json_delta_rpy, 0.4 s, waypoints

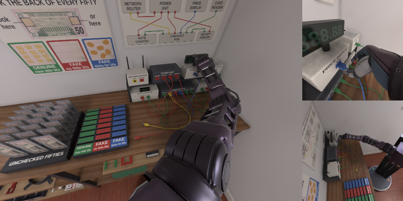R 227 -801 245, 40 -35 -85, -56 -82 7, 18, tips 12 18 104, 13 61 105, 5 36 61, -9 34 54, -18 32 48. Base. Head -52 45. Camera 99 -68 623, 44 -56 -71, -79 -61 0

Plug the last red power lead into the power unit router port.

{"arm": {"position": {"x": -41.9, "y": 36.5, "z": 3.6}, "rotation": {"roll": -0.5, "pitch": 15.1, "yaw": 20.5}, "thumb": {"thumb_x": 0.2, "thumb_y": 0.1, "thumb_z": 0.0}, "index": {"index_x": 0.1, "index_y": -0.3, "index_z": 0.0}, "middle": {"middle_x": -0.2, "middle_y": 0.2, "middle_z": 0.6}, "ring": {"ring_x": 0.0, "ring_y": -0.1, "ring_z": 1.6}, "little": {"little_x": 0.1, "little_y": 0.0, "little_z": 1.4}}, "base": {"forward": 0.1, "left": 0.0, "turn_left": 0.0}, "head": {"pan": 0.1, "tilt": 0.0}}
